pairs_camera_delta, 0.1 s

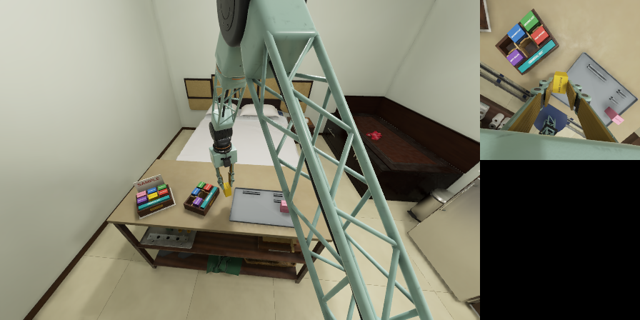R -78 134 912, 2 79 61, 92 -26 30, 36. Camera 1665, 0 -79 -61

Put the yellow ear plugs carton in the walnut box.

position x=-58 y=-6 z=+9 rotation rx=+0.5 ry=+12.4 rz=+10.9 grip=-5
